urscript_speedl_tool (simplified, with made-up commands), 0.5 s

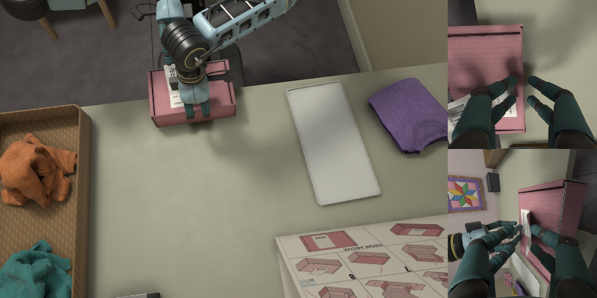R -129 602 444, 10 51 -85, -7 86 51, 23, tips 18 -20 131, 19 20 131, -19 21 132, -19 -20 131. L -78 643 336, 0 100 -2, 11 -2 -99, 15, tips 19 16 131, 19 -15 131, -19 -18 132, -19 16 131. Base. Camera 1507, -2 94 33, 100 2 0

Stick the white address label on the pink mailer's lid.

right: speedl(in_tool([0.000, 0.000, 0.001, 0.00, 0.00, 0.00]), a=5)
right: rq_move(143)
right: set_thumb([0.000, -0.026, 0.000])
right: set_index([0.000, 0.026, -0.001])
right: set_middle([0.000, 0.039, -0.001])
right: set_ring([0.000, -0.027, 0.000])
left: speedl(in_tool([0.028, -0.005, -0.083, 0.00, 0.00, 0.00]), a=5)
left: rq_move(141)
left: set_thumb([0.000, 0.034, 0.001])
left: set_index([0.000, -0.036, -0.001])
left: set_middle([0.000, -0.042, -0.001])
left: set_ring([0.000, 0.035, 0.000])
set_base([0.000, 0.000, 0.000])
